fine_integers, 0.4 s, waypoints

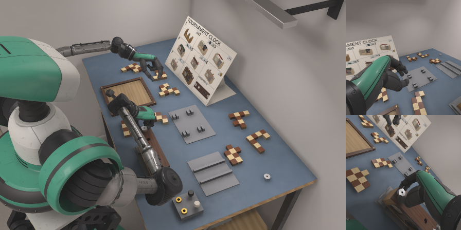R 402 64 141, -1 0 -100, 100 -7 -1, 18, tips 15 29 124, 24 60 126, 6 62 125, -10 43 56, -22 42 51. L 597 219 207, -6 -63 -78, -88 40 -25, 14, tips 15 -32 124, 24 -61 126, 7 -61 125, -10 -40 66, -22 -39 59. Base. Camera -117 -688 1096, 48 53 -70, 74 -67 0
40203,6386,14110,-22912,-21407,140,1760,1481,2871,12445,2369,6041,12558,566,6221,12538,-985,4298,5561,-2201,4168,5074,59667,21885,20725,13350,-22810,7586,1384,1532,-3241,12435,2393,-6113,12556,661,-6136,12509,-1003,-4034,6584,-2168,-3859,5914,0,0,0

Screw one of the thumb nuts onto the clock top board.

40216,6697,14283,-26297,-17133,58,157,1761,4772,11843,2269,5241,12258,570,5410,12128,-1029,4247,5602,-2138,4089,5151,59660,21853,20707,13348,-22807,7584,1393,1533,-3172,12449,2393,-6090,12562,660,-6142,12506,-980,-3999,6514,-2145,-3861,5924,-3,-5,0
